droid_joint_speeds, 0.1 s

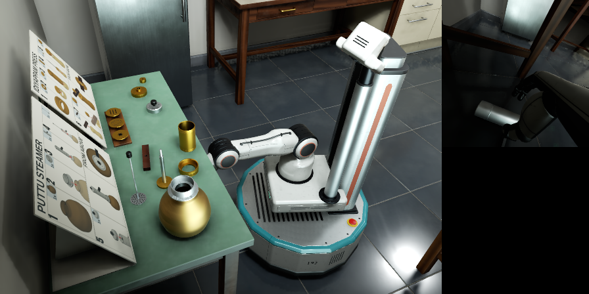R joints -19 77 64 -66 68 136, 726 69 111, 22 -3 -97, -14 -99 0, 80, tips 21 16 177, 34 117 178, 9 117 178, -14 57 94, -30 55 85. Torso joints 22. Base. Camera 457 1158 1598, -4 -75 -66, -100 4 1

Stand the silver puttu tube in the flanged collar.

[0.00, 0.03, 0.09, -0.08, -0.21, 0.20, 0.43, 0.000, 0.032, 0.000, -0.005, -0.026, 0.000, 0.000, -0.025, 0.000, 0.000, 0.000, 0.000, 0.000, 0.000, 0.000, -0.001, 0.000, 0.000, 0.00]
